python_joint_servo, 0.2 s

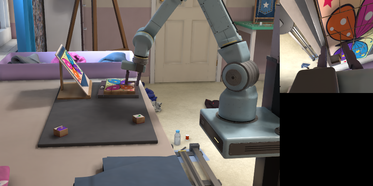R joints 47 24 23 123 -21 30 -108, 447 -198 48, 17 -1 -99, 98 -10 17, 37. Torso joints 374. Camera 625 1346 482, -12 -95 -30, -99 12 1
arm.servo_j([0.829, 0.425, 0.404, 2.150, -0.364, 0.524, -1.877])
arm.gripper.move(0.037)
torso.move(0.374)

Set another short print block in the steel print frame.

arm.servo_j([0.836, 0.393, 0.430, 2.132, -0.357, 0.581, -1.905])
arm.gripper.move(0.044)
